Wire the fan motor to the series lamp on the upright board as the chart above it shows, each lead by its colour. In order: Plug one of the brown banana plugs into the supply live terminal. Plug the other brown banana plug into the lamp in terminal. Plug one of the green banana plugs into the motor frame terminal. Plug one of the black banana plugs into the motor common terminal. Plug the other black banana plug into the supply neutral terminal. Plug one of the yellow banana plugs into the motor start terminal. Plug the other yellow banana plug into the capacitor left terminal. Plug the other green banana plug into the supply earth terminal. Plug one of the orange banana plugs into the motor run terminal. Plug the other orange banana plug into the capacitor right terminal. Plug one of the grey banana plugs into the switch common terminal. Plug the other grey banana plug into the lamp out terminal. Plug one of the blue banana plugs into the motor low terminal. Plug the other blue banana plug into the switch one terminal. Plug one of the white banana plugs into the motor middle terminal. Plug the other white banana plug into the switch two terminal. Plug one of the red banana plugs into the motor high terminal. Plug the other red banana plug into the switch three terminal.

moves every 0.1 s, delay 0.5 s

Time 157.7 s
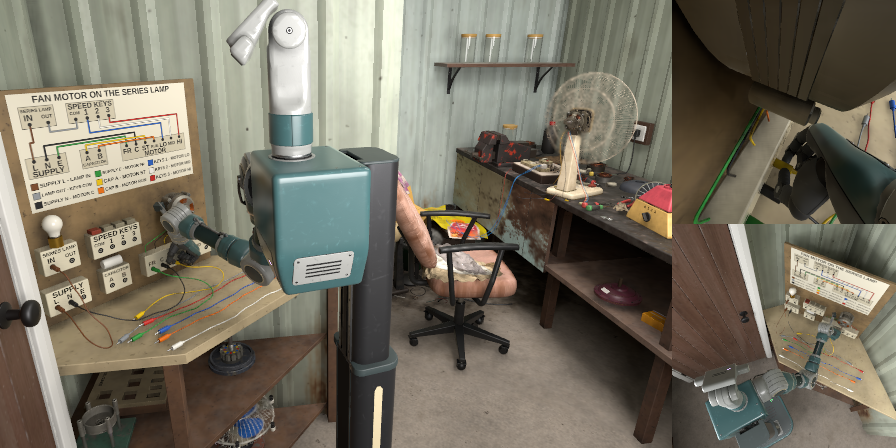C521 R370667600449586499549529582000t516536605i518557608m507545563r490543556l478542551e453635536

Rt500494502i499507499m500499504r500499502l501499503
Rt501497501i499507499m500500506r500498506
Ri500505499m500500506r500499505l501498506
Ri500501500m500500506
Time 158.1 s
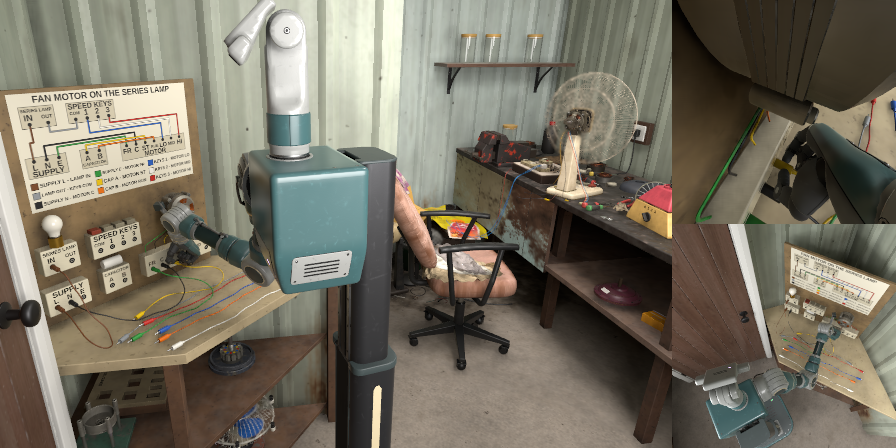C521 R370667599449586499548529583002t516535605i518559609m507545563r490543556l478542551e454635536

Ri500499500m499499505r500500502l500500503
Rr500500502l500500502
Ri500499500r500500502
Rr500500502l500500502
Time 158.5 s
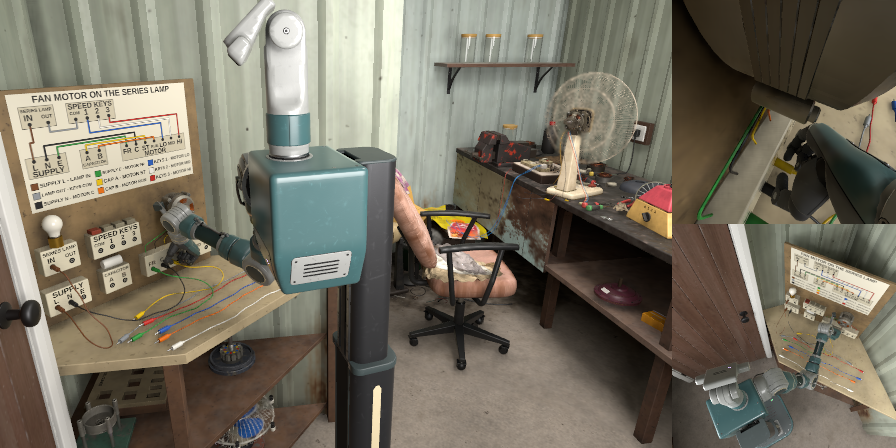C521 R370667599449586499547529583010t517529607i517565608m507544567r490542559l478541553e454635537

R501499499r500500502
Rl501500501
R506494498501497500500r500499501
R513486496502493500500r500499501
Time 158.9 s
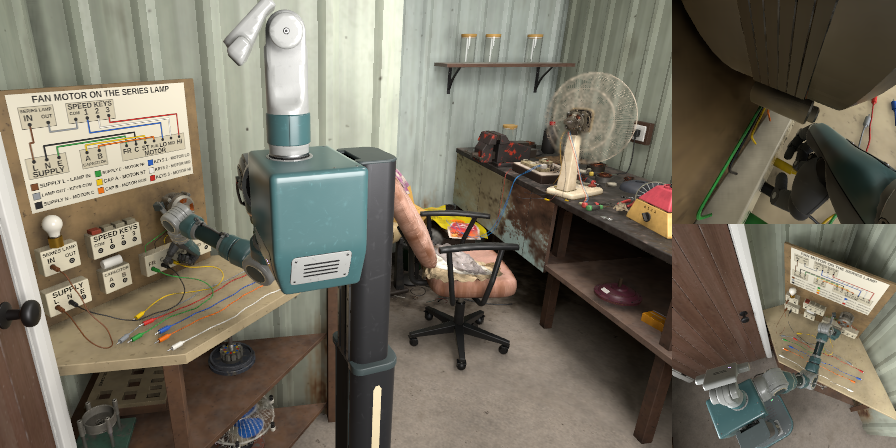C521 R370667599449586499547529583010t517529606i517565608m506543573r490541563l478539558e454635537

R520482492503486501500
R523483488504479501500
R522487485505474501500
R516490483506473502500e542493504
R510493480506473502500
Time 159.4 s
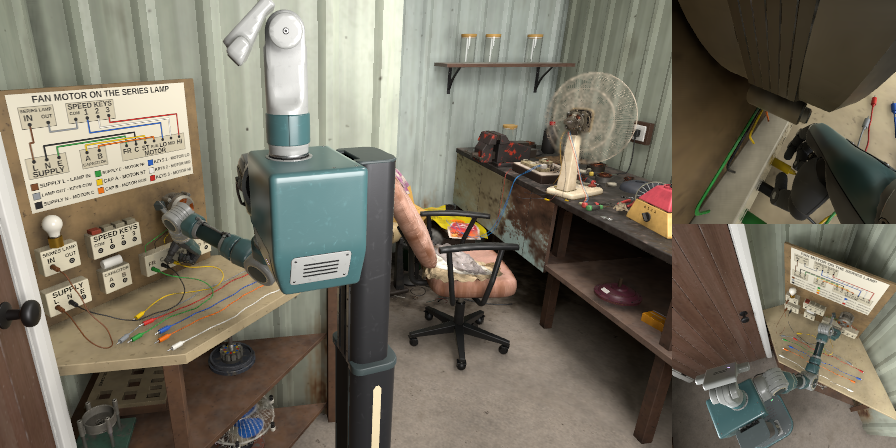C521 R371665599449586498545528585010t517530606i518565608m506543574r490541565l479539560e456635537

R504495477506473501500
R497497474506473501500
R492498472506473501500
R489499470505473501500
